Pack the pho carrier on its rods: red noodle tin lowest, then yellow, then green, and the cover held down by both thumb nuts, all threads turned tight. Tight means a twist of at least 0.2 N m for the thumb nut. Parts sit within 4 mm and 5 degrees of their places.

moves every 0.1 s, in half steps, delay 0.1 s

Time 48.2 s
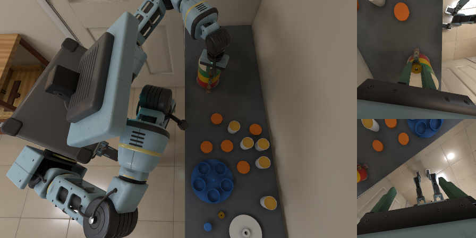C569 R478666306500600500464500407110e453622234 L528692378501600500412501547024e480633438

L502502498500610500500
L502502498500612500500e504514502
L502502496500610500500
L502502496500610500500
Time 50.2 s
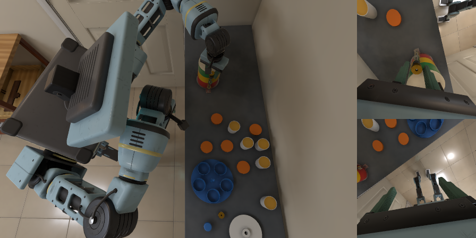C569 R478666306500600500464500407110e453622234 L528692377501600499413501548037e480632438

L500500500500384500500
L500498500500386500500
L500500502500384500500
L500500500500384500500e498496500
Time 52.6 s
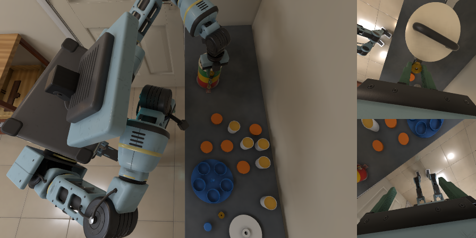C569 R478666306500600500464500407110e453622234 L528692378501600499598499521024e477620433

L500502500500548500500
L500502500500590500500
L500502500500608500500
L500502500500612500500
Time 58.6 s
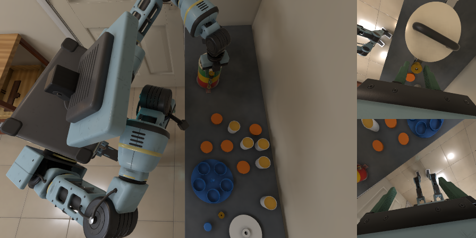C569 R478666306500600500464500407110e453622234 L528692377500600499598500521037e478621434

L500500500500500500463
hold
hold
hold
L500500500500508500500
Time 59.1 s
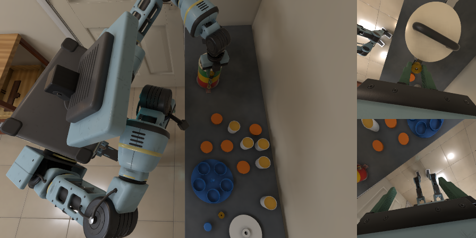C569 R478666306500600500464500407110e453622234 L528692377500600499598500521025e478621434

L500500500500548500500
L500500500500588500500
L500500500500606500500
L500500500500610500500
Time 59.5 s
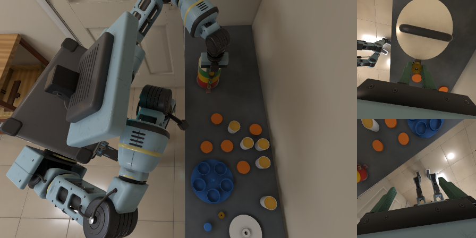C569 R478666306500600500464500407110e453622234 L528692378500600500599500486024e478622434

L500500500500610500500
L500500500500612500500
L502500498500610500500
L502500498500610500500
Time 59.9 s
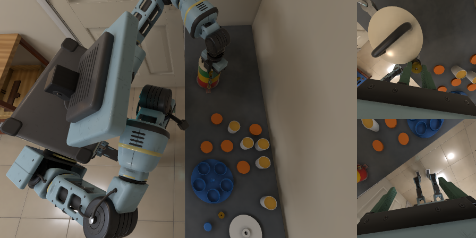C569 R478666306500600500464500407110e453622234 L528692378500600500564500423024e479626436

L502500498500610500500
L502500498500610500500e502518506
L502500498500610500500
L502500498500610500500
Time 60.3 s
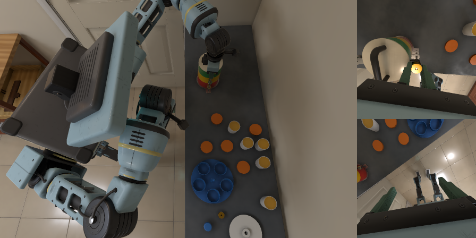C569 R478666306500600500464500407110e453622234 L528692378501600500474500403024e479629437

L502500496500610500500
L502500496500610500500
L500500496498610500500
L500500496498610500500
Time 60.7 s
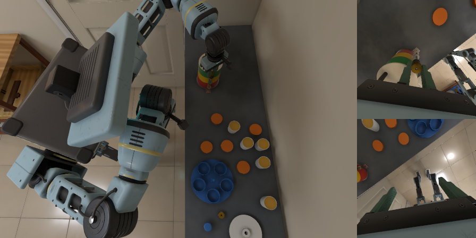C569 R478666306500600500464500407110e453622234 L528692378501600500411500455024e480631437

L500500496500610500500
L500500494500610500500
L500500494500612500500e504512502
L500500494500612500500
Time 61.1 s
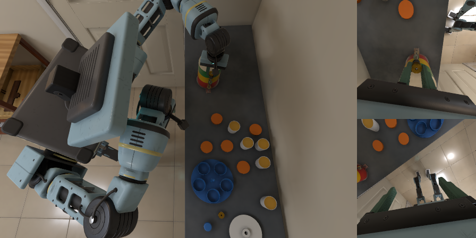C569 R478666306500600500464500407110e453622234 L528692378501600500407501537024e480633438

L500500496500610500500
L498500496500610500500
L498500496500612500500
L498500496500612500500
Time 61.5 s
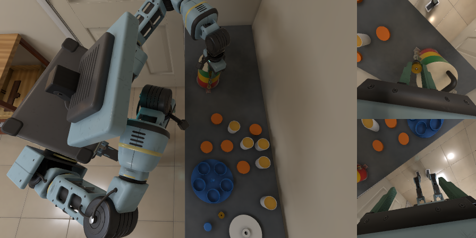C569 R478666306500600500464500407110e453622234 L529692378501600499466501594024e480635438

L498500496500610500500
L498500496500602500500e504508500
L498500496500562500500
L498500496500522500500
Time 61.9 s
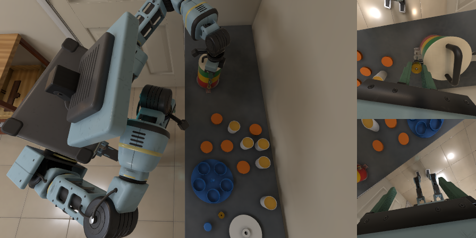C569 R479666306500600500464500407110e453622234 L529692378501600499546500589024e481636439

L498500496500504500500
hold
L498500498500496500513
L498500498500482500500
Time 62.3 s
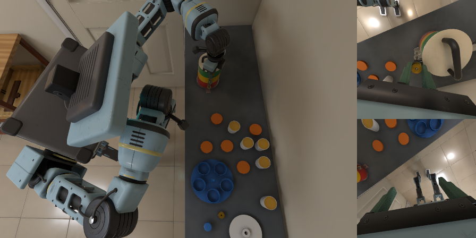C569 R479666306500600500464500407110e453622234 L529692378501600499555500584024e481636439

L500500498500462500500
L500500498500428500500
L500500500500398500500
L500500500500386500500e500496498
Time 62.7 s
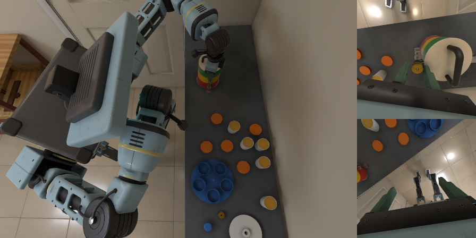C569 R478666306500600500464500407110e453622234 L528692377501600499526501597037e481635438

L500500500500382500500
L500500500500384502500
L500500500500384500500
L500500500500384500500e500498500
